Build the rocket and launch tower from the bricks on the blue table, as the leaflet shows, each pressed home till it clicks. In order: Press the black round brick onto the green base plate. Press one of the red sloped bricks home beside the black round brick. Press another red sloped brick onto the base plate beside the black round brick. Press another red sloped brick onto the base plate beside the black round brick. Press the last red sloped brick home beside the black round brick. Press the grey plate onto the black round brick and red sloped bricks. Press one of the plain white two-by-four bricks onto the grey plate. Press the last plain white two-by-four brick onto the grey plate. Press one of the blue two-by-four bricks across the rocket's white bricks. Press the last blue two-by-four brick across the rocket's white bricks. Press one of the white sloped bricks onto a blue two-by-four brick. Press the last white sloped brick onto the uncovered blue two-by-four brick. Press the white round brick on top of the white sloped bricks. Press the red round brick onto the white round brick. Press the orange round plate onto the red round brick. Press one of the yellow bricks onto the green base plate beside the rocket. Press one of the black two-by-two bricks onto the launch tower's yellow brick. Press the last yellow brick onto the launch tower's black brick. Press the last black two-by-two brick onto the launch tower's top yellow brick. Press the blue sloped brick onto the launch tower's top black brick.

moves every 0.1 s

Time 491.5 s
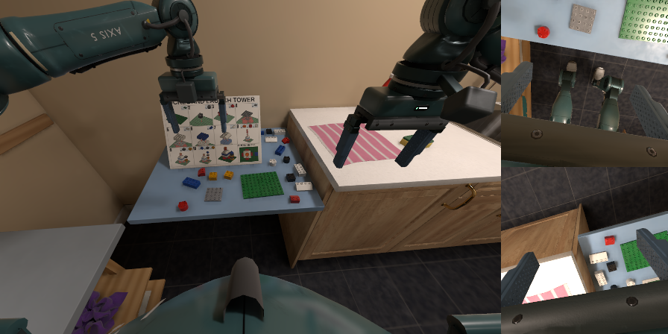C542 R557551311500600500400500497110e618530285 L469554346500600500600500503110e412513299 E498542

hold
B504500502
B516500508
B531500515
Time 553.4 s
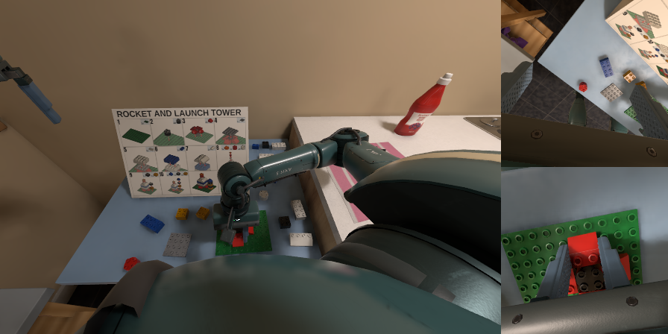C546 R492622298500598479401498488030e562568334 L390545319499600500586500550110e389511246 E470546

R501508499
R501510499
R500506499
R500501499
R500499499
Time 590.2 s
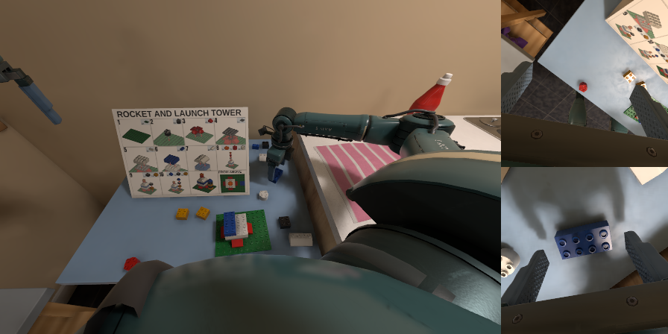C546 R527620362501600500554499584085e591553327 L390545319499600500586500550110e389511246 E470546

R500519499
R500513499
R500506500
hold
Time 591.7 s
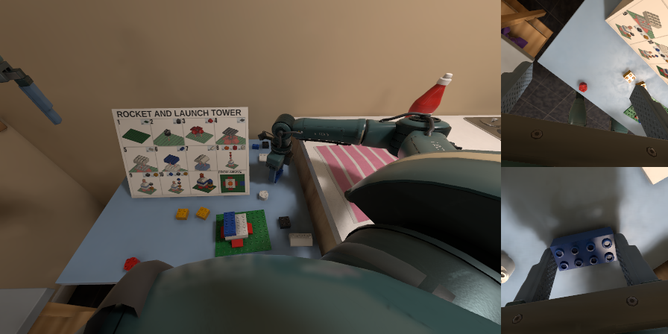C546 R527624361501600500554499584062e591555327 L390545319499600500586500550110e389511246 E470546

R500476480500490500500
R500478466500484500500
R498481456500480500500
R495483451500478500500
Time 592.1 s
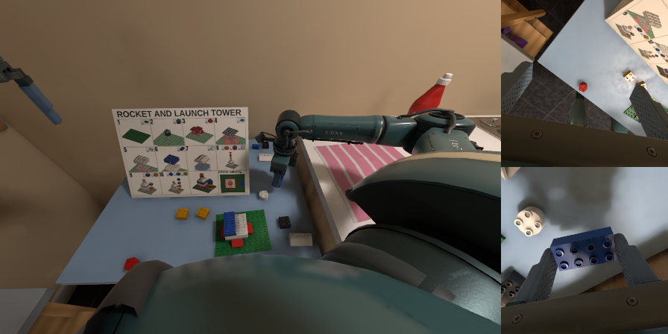C546 R526613347501600501532498595062e596551324 L390545319499600500586500550110e389511246 E470546

R490486449499478500500
R484488449499479500500
R477489450499481500500
R470490453500483500500e472509519
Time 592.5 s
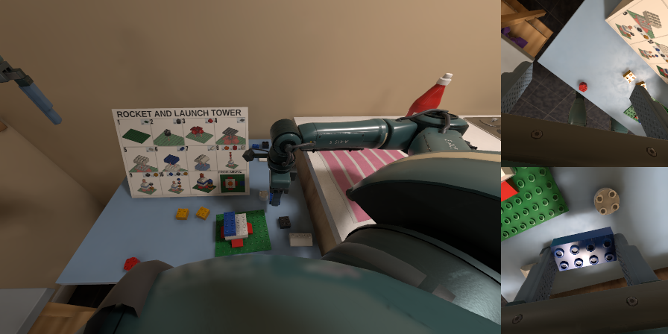C546 R519608326501600501504499600062e594551325 L390545319499600500586501550110e389511246 E470546

R464491457500487500500e458510525
R459492461499490500500e448514526
R459496467499493500500
R462501473500495500500
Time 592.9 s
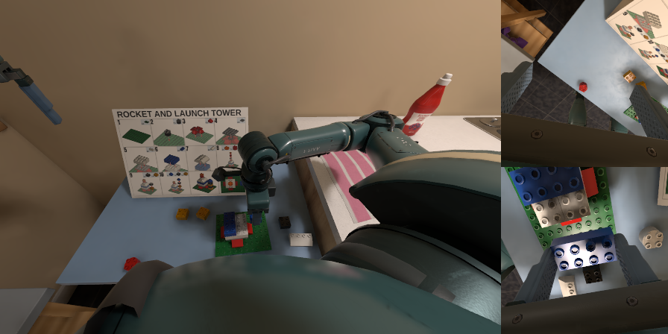C546 R502606311501600501490499599062e575557335 L390545319499600500586501550110e389511246 E470546

R472507482500497500500
R483510490
R493508496
hold
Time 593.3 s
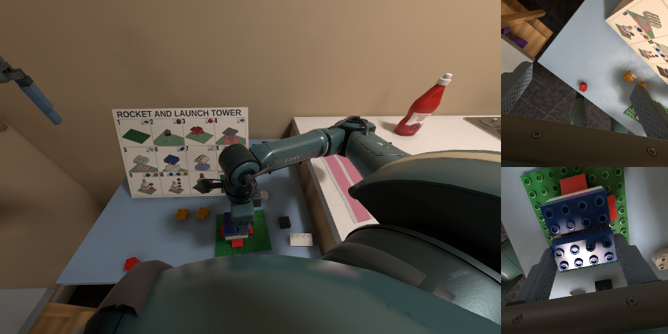C546 R496609307501600501488499599062e563561337 L390545319499600500587501550110e389511246 E470546

hold
hold
R497502500
R495503500
R496504500
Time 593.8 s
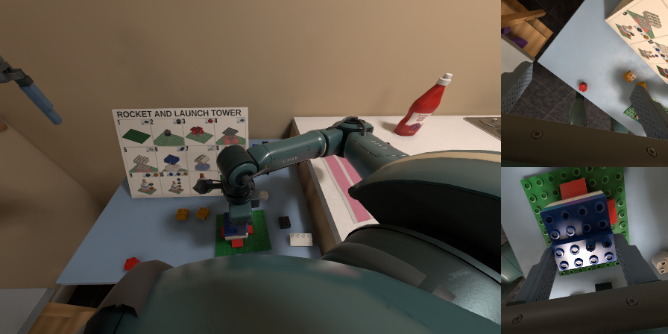C546 R494610307501600501488499599062e562562337 L390545319499600500586500550110e389511246 E470546

R498505500
R500506500
R500506500
R500508500
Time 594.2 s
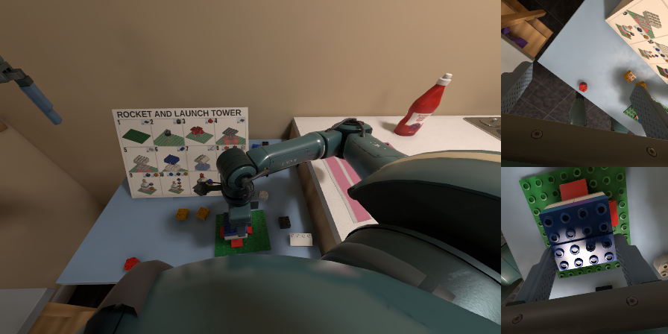C546 R494612307501600501488499599062e562563337 L390545319499600500586500550110e389511247 E470546

R501512499
R501516499
R501515499
R501509499
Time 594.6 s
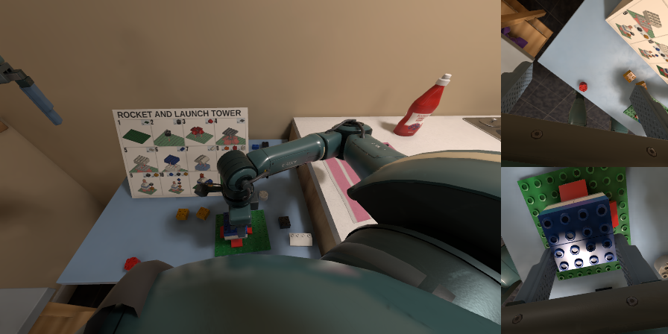C546 R494613307500600502488498599062e562564337 L390545319499600500586500550110e388511247 E470546

R500502500
R500501500
R500500500
hold
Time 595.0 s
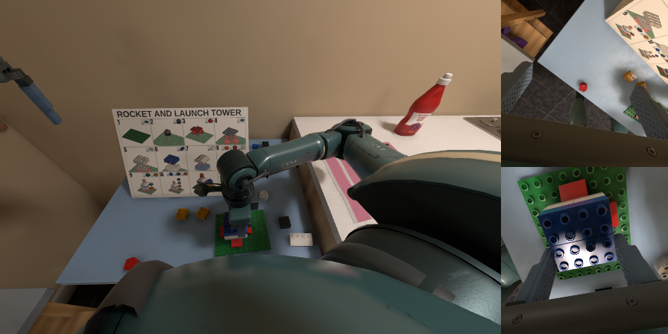C546 R494612307500600502488498599062e562563336 L390545319499600500586500550110e389511246 E470546

hold
R500501499499500499515
R500501499499500499512
hold
R500500500500500500500
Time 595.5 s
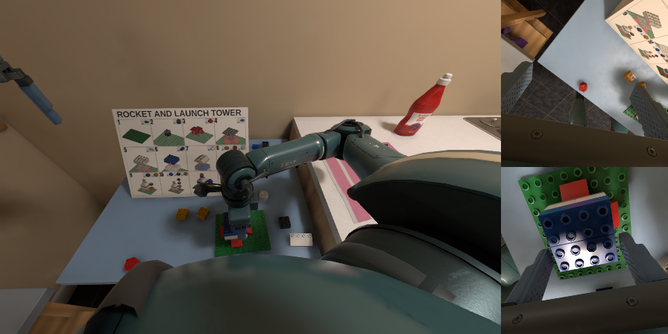C546 R494613306501600501488499599074e562564336 L390545319499600500587500550110e389511246 E470546

R500497500
R501487501
R502477503500501500500
R509475511500511500500
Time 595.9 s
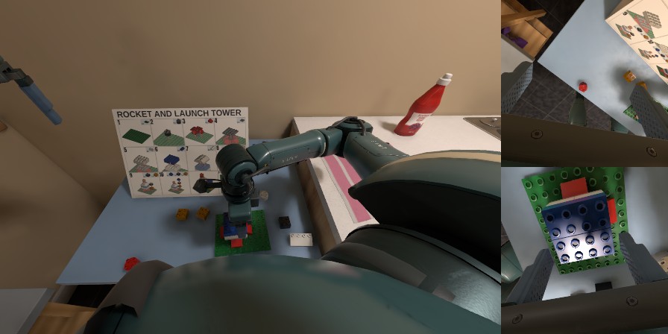C546 R495608307501600501489499599074e562561337 L390545319499600500587500550110e389511246 E470546

R517479520500521500504
R524489529500530500500
R527498535500534500506
R527504538500535500500
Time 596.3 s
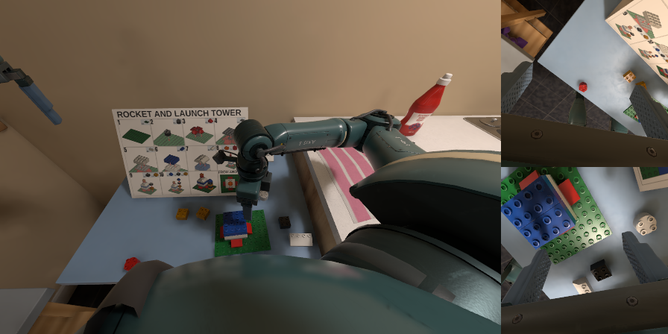C546 R502602316501600501521499598081e575556335 L390545319499600500587500550110e389511246 E470546

R525506540500535500503
R524509542500535500500
R523510544500534500500
R520511547500533500500
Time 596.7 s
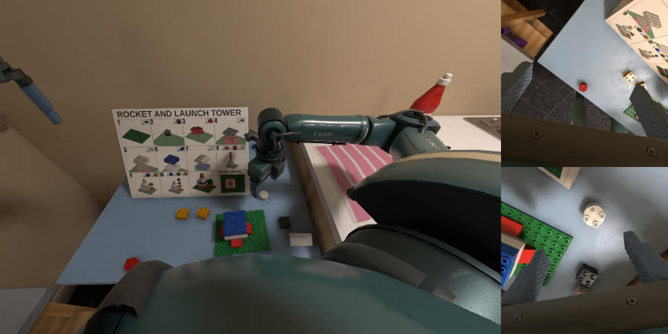C546 R514605335500600500570500571084e588554329 L390545319499600500587500550110e389511246 E470546

R517512550500532500500
R513513554500531500500e499498501
R510513557500529500505
R506512560501526500500
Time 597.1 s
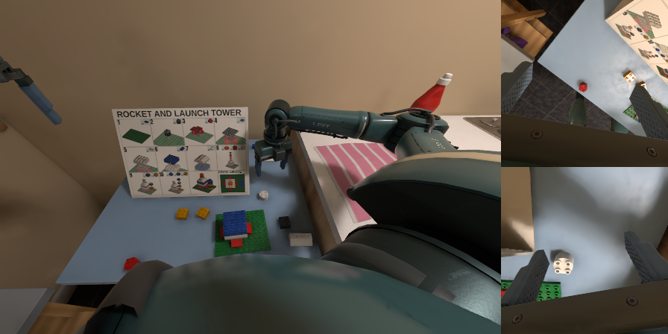C546 R520610357500600499594500533089e589553329 L390545319499600500586500550110e389511246 E470546

R502513561501524499497
R498513559501520499500
R495511553501516500500
R495509540501511500500
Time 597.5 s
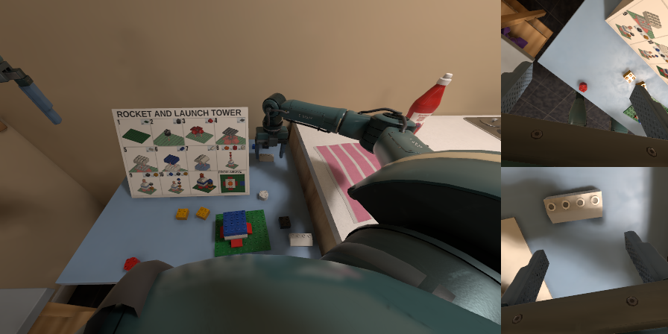C546 R521615378501600499600499506086e577557334 L390545319499600500586501550110e389511246 E470546

R495506528501507500500
R496503514
R498501505
hold
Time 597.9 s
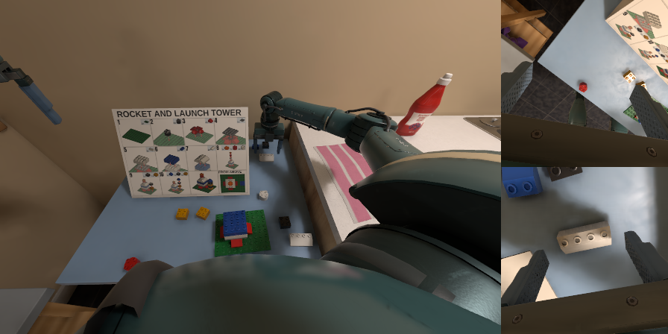C546 R519617388501600500600499497086e572558336 L390545319499600500587500550110e389511246 E470546

R499500500500500500500
hold
hold
R500503498
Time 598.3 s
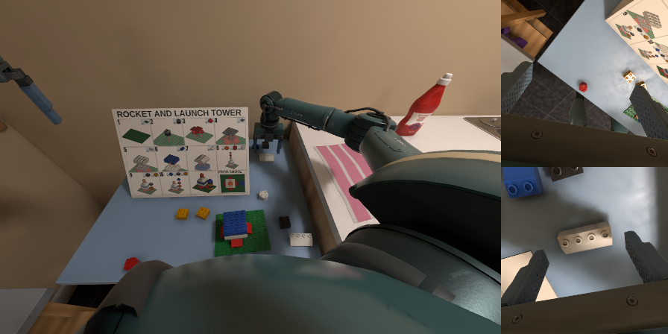C546 R519617388501600499600499497086e571558336 L390545319499600500586500550110e389511246 E470546

R500507497
R501514497
R500517498500500500490
R500515499
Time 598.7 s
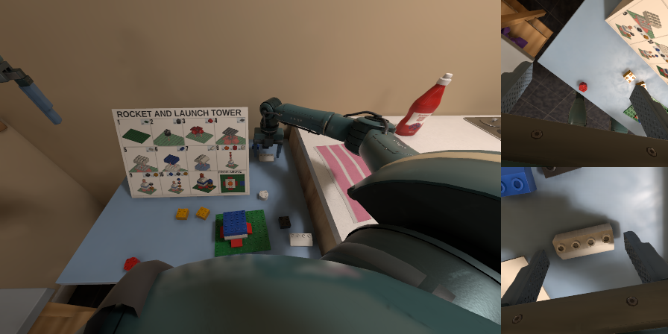C546 R519623387501600499600499497080e571559335 L390545319499600500587500550110e389511246 E470546

R500510500
hold
R500501500
hold
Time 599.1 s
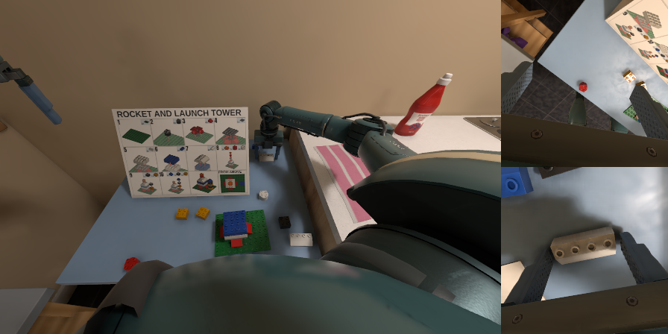C546 R519625387501600499600499497076e571560335 L390545319499600500587500550110e389511246 E470546

R500500500500500500476
hold
hold
hold
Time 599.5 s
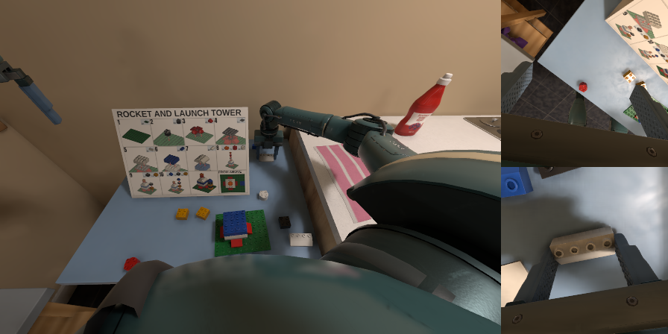C546 R519625387501600499600499497062e571560335 L390545319499600500586500550110e389511246 E470546

hold
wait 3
R500488498500499500500
R501475495500498500500
R503464484500494500500
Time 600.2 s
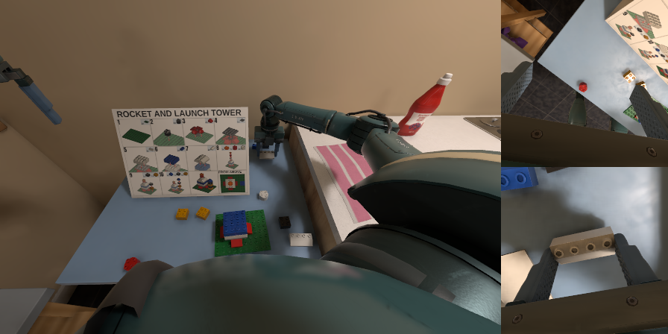C546 R519618386501600500600499499062e573559335 L390545319499600500586500550110e389511246 E470546

R504462470500488500500
R504466457500482500500
R503474447499477500500
R500483441499473500500
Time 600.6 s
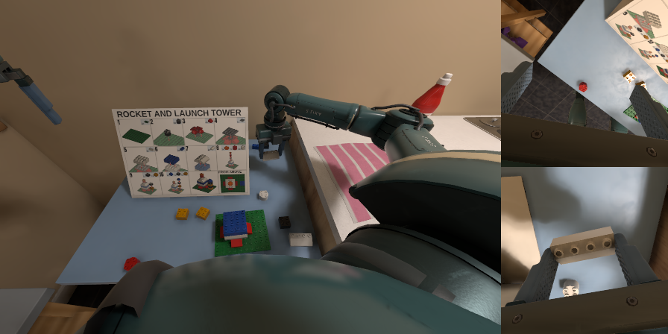C546 R521605367501600501597499526062e584553331 L390545319499600500586500550110e389511246 E470546

R497489441499471500500
R493493442499470500500
R490494444499469500500
R485496446499468499500
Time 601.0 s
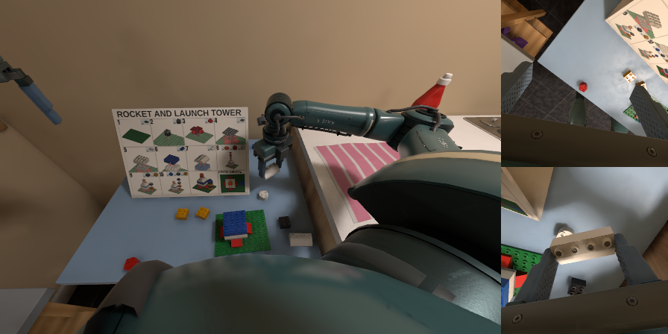C546 R518602347500600501580499560062e590552328 L390545319499600500586500550110e389511246 E470546

R481496448500467499500e490502507
R477497451500466500500e481503511
R475497453499466500500
R473498455499466500500
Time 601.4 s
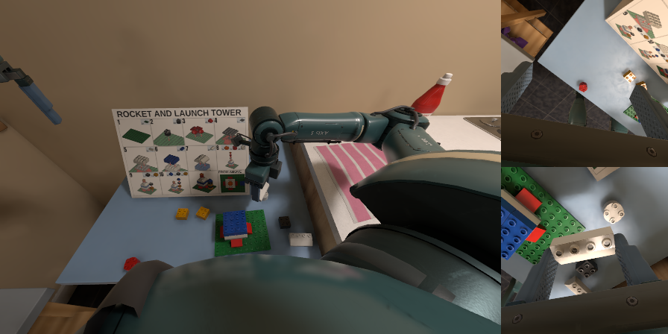C546 R508601324501600501538499593062e583553332 L390545319499600500586501550110e389511246 E470546

R472499458500467500500
R473502462500469500500
R475505468499473500500
R481508477499480500500
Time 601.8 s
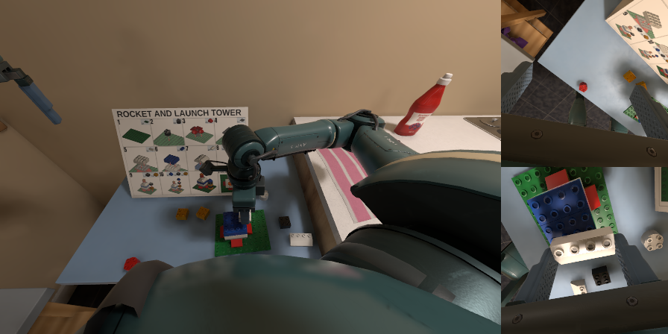C546 R497602309501600501496499600062e566558337 L390545319499600500586501550110e389511246 E470546

R487510485500487500500
R494508493500494500500
R498503498
hold
hold
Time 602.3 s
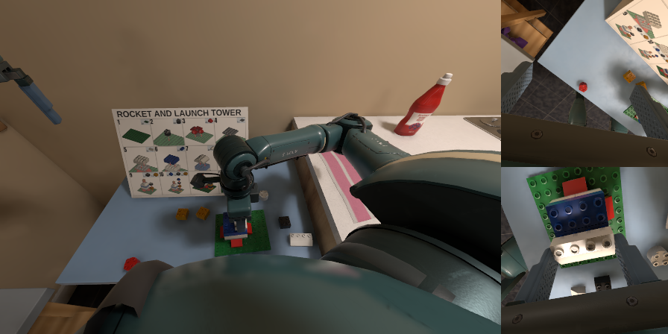C546 R494604307501600501488499599062e561560338 L390545319499600500587501550110e389511246 E470546

R500501500
R499503500
R499505500
R500505500
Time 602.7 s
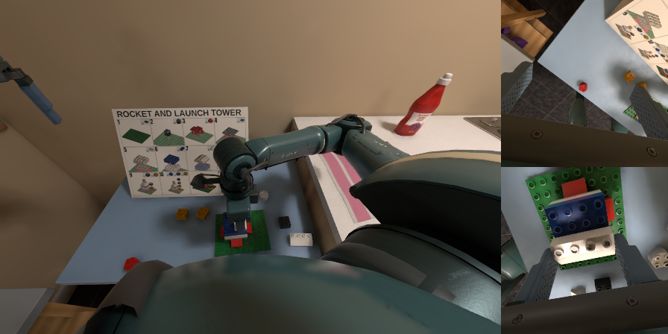C546 R494606307501600501488499599062e561561337 L390545319499600500587500550110e389511246 E470546

R500505500
R500506500
R500508499
R501512499
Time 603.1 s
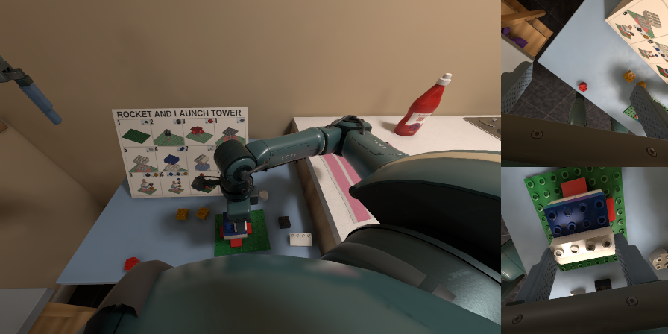C546 R494607307501600502488498599062e561561337 L390545319499600500587500550110e389511247 E470546

R501516499499500500500
R501516498
R501509499
R500502500
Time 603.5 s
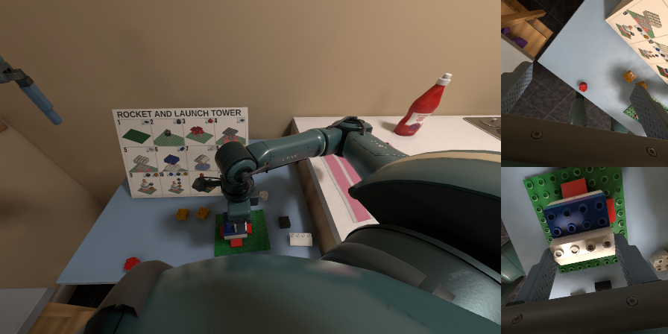C546 R494608307500600502488498599062e561562337 L390545319499600500586500550110e389511247 E470546

R500500500
hold
hold
hold
